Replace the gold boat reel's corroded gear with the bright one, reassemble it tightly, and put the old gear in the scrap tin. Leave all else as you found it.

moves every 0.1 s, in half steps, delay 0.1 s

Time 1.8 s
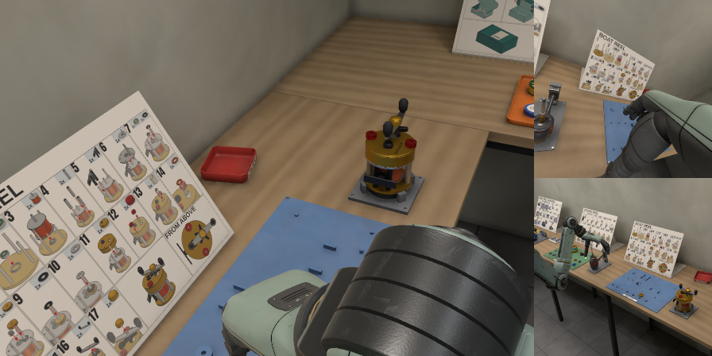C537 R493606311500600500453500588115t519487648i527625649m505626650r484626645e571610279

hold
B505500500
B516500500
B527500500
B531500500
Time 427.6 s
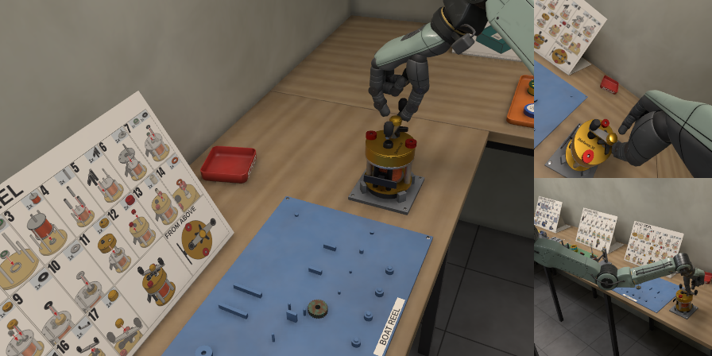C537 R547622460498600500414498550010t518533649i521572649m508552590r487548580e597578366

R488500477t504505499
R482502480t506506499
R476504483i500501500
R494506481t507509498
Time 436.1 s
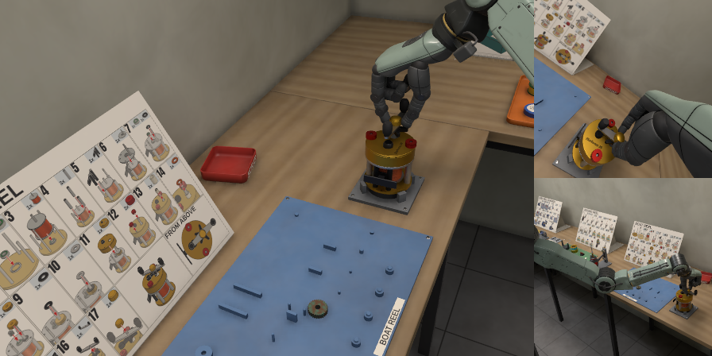C537 R548623456498600501414498550008t520536649i521574651m508553589r487548579e597583363

hold
Rt500506499m500500496r500500496
Rm500500496r500500497
Rm500500496r500500497
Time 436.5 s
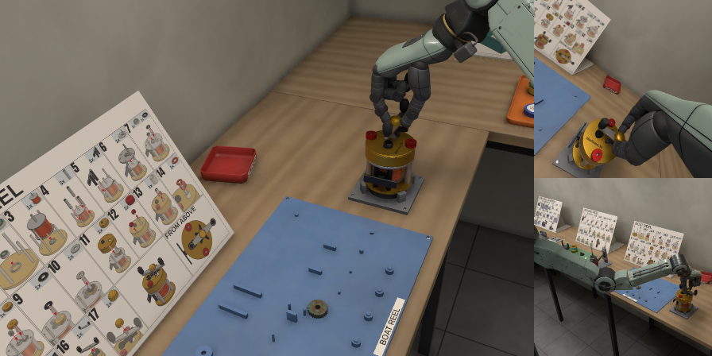C537 R548623456498600501414498550007t520537648i521574650m508553585r487548575e597583363

Rm500500496r500501497
hold
Rm500500497r500501498
hold
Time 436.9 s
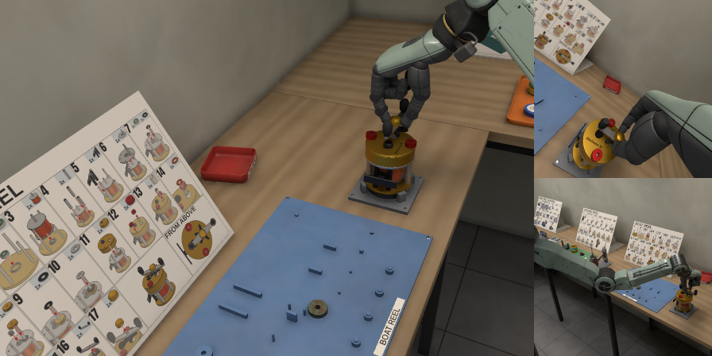C537 R548623456498600501414498550007t520538649i521574650m508553580r487549571e597583363

Rr500501498
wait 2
Ri501495499m500500501r500500501
Rt500498500i500502500m500500502r500499503
Rt499495500i500505500m500500503
Rt495496500i504504500m500500504r500499503
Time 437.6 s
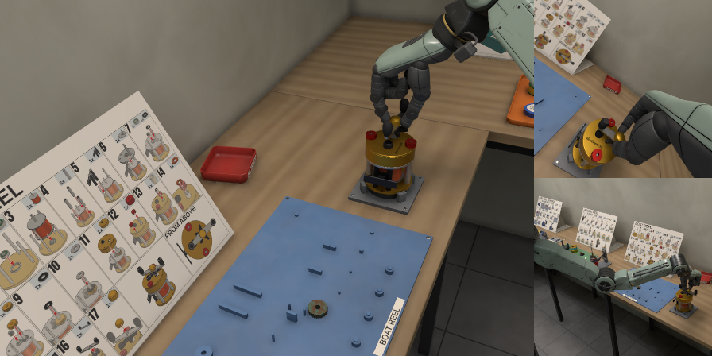C537 R548623456498600501414498550007t520537649i521574650m508553579r487550570e597583363

Rt489500500i510500500r500500503
Rt486506500i514494500m500500503
Rt488508500i512492500r500500502
Rt495509500i505492500m500500502
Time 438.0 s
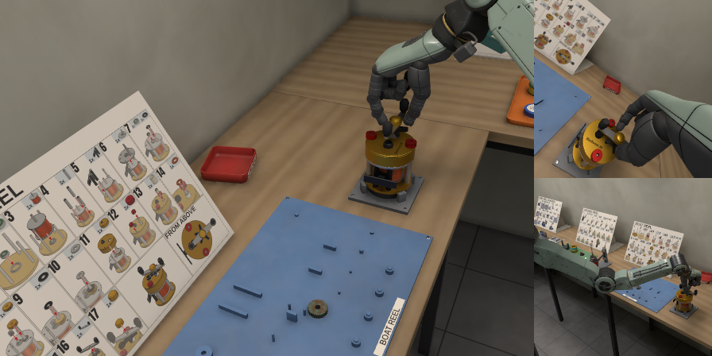C537 R548623456498600501413498550010t509535649i532576650m508553583r487549574e597583363

Rt502509500i498492499r500500501
Rt507509499i495492498m500500501r500500501
Rt508506499i495494498m500500501
Rr500500501
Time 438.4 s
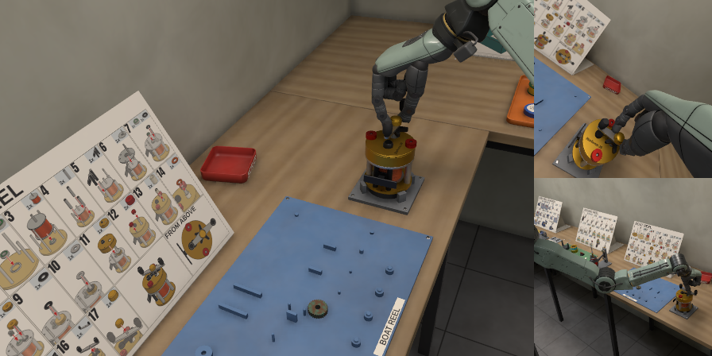C537 R548623456498600501414498550000t505544649i535567650m508553585r487549575e597583363

Rt507503499i496496498
Rt508503499i495497498r500500501
Rt510502499i494498498m500500501
Rt512502499i494497498
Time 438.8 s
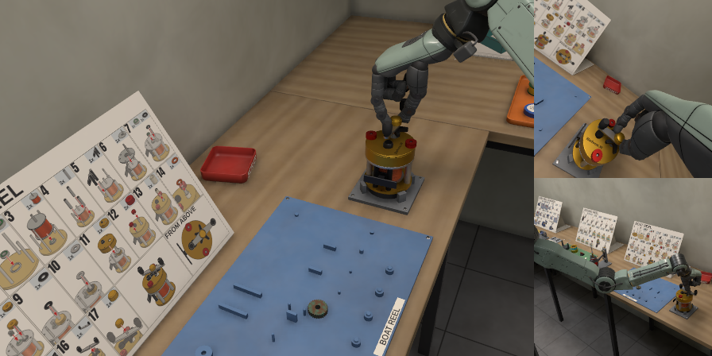C537 R548623456498600501413498550000t506543648i532568650m508553586r487549576e597583363

Rt513503499i494496498
Rt513504499i494495498
Rt511506499
Rt507507498
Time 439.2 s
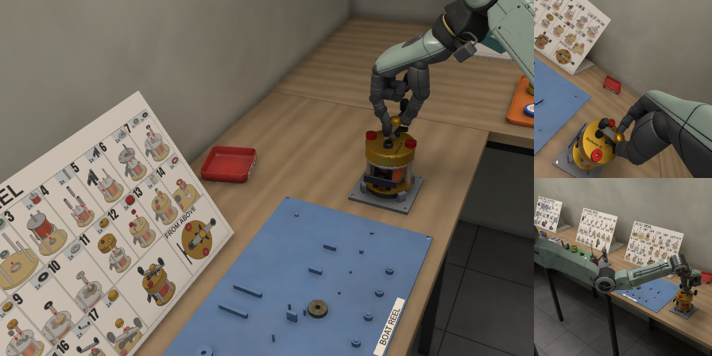C537 R548623456498600501413498550005t515538648i524573650m508553587r487549577e597583363

Rt506503499i500497499
Rt505497500i500503500
Rt504495500i499506500
hold
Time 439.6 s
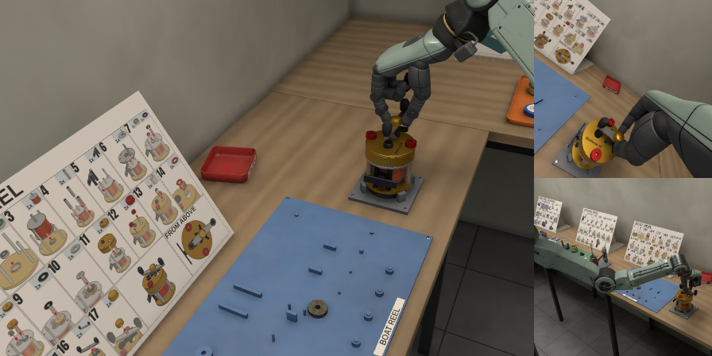C537 R548623457498600501413498550007t519537648i521574650m508553587r487549577e598583363

hold
Rt499499500i501501500
hold
Rt500501500i499500500
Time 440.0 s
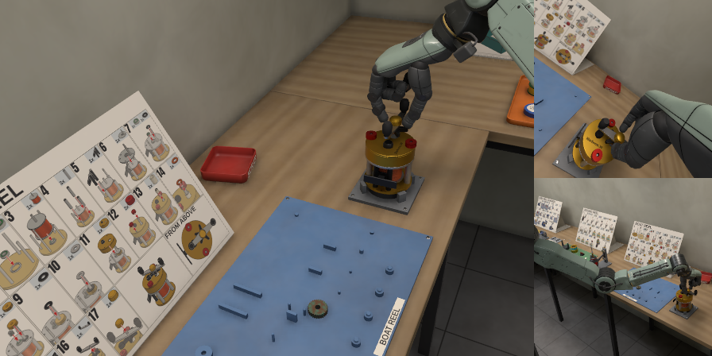C537 R548623456498600501413498550013t520533648i521578650m508553587r487549577e597583363

Rt499500500i499501500m500500502r500499502
Rr500499503
hold
R500488500m500500501
R498470498
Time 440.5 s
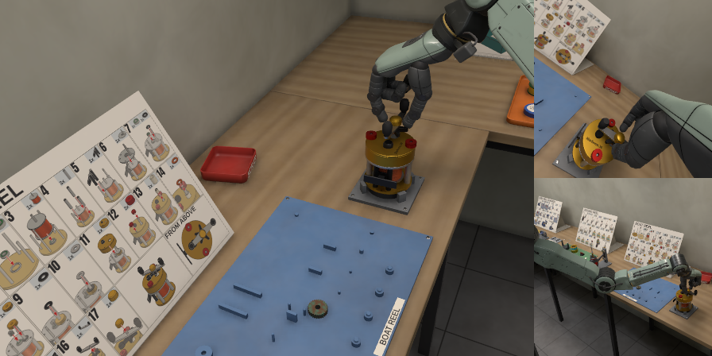C537 R548623456498600501414498550014t519533648i520580650m508553589r487548580e597583363

R493462487
R487464474
R487472474
R490482481
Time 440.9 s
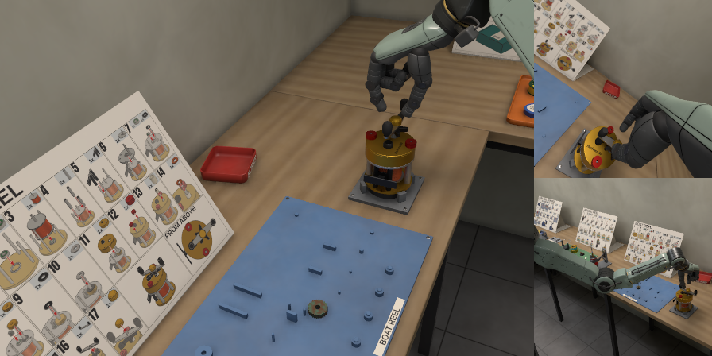C537 R546615453498600501414498550014t519533648i520580650m508553589r487548580e597584362

R495492489
R498498498
hold
hold
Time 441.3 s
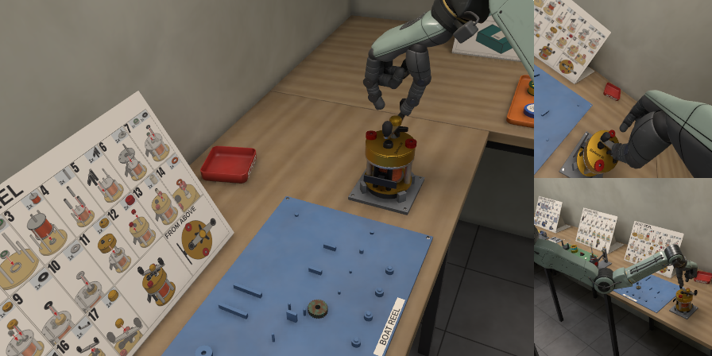C537 R545613451498600501414498550014t519533648i520580650m508553589r487548580e596585361

hold
Rt500497501i499503501
Rt500487503i499514503
Rt500471503i499531502
Rt501465500i499528500
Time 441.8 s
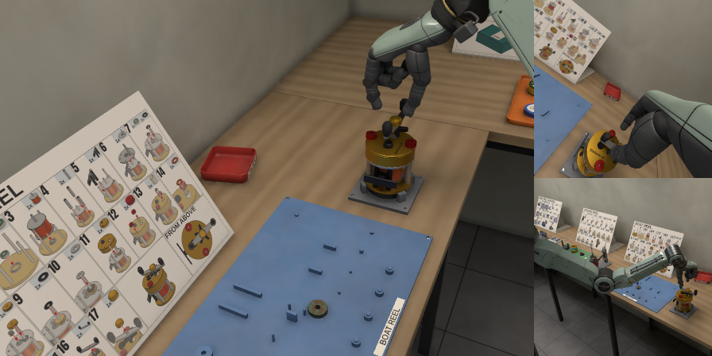C537 R545613451498600501414498550027t519525651i519589652m508553589r487548580e596585361

Rt500468496i500527496
Rt500481496i501517496
hold
hold
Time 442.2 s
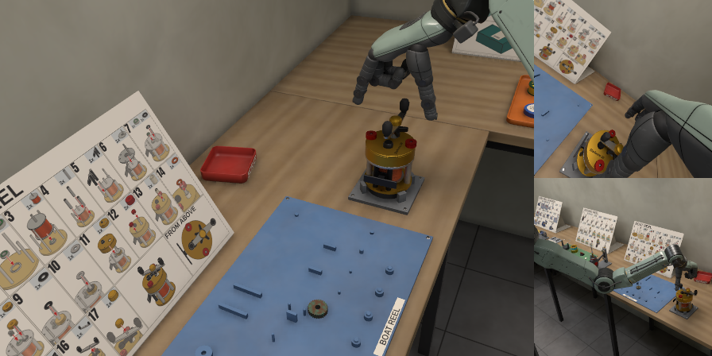C537 R545613451498600501414498550080t519489648i520623649m508553589r487548580e596585361

hold
Ri500501500
R496500496t500501500i499493501
R486500476t500505501i499489501
R475500453t500508501i500487501
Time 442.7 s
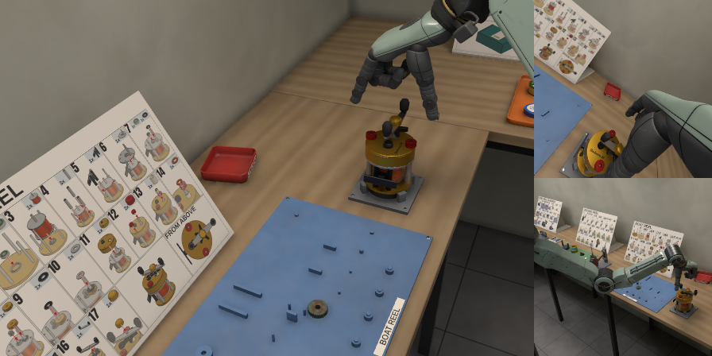C537 R545613450498600501414498550081t519488648i520623649m508553589r487548580e596585361

R461500431t500510501i500490500
R453500417500500498500t500510500i500490500
R449500410t500510500i500490498
R449500408498498500500t500510500i500489492
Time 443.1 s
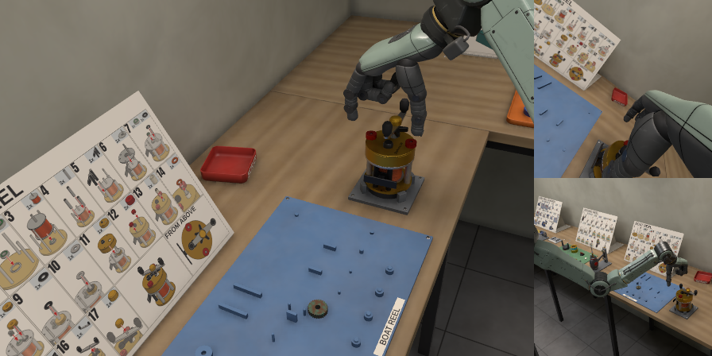C537 R537613436499600502414498550062t519499649i519607650m508553589r487548580e592594351

R451502410t500509499i501490487
R451504410t500510493i502491484
R449514410498498498500t501511486i502492489
R451524412t502511482i502491495
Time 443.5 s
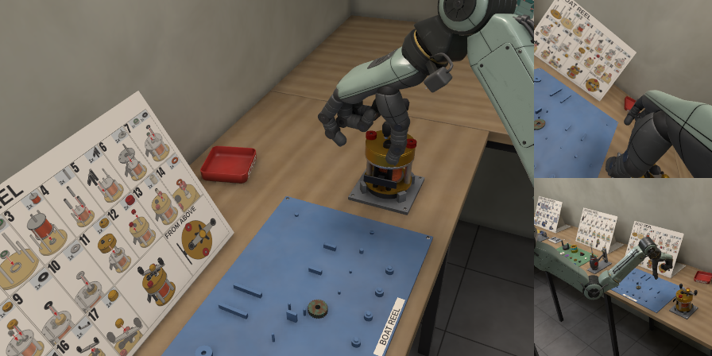C537 R526614416499600501413498550041t520512647i521592636m508553589r487548580e588603339

R454538419t502509487i501497499
R458552425t501509493i500497499
R463566432t500503500
R466576440498500500500t499499503i500496499m500500499r500500498
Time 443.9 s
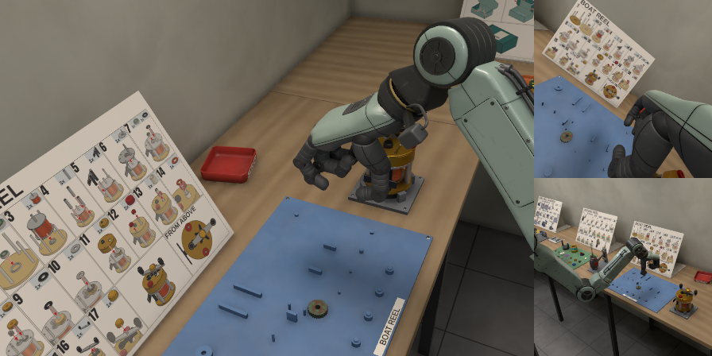C537 R516622397500600501413499549025t522525629i522585631m508553589r487548580e587610326

R469582446t500496499i500499500m500500501r500500501
R475584451t500500498i500499500r500500501
R478582457500498500500t501505498r500500501
R480572464
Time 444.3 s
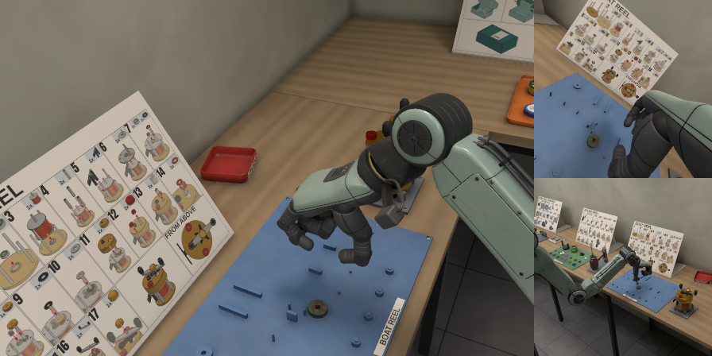C537 R509640385500600500413500549024t522524629i523583630m508553590r487548580e590616314

R486556476t500503500
R495540489t500501499i500497499m500500498r500500499
R500520498i500500501m499500500r500500499
Ri500499500
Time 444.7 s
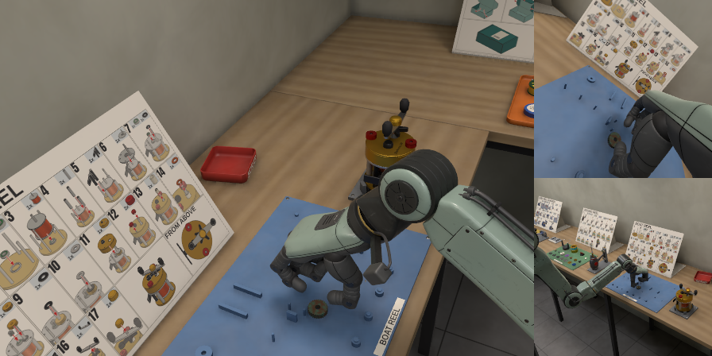C537 R506653379501600500413500549019t522529629i523582630m508553590r487548580e592618309

Rt500501500i500501500m500500501r500500501
Rr500500501
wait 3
R500512500
R500524500
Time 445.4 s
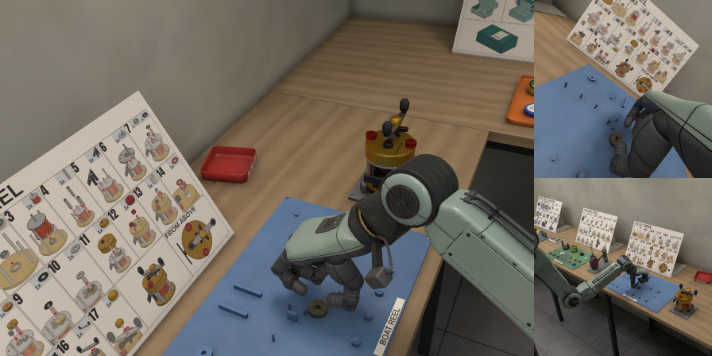C537 R506654379500600500413500549018t522531628i523582630m508553590r487548580e592618308

R500526500
R500518500
R500510500
hold
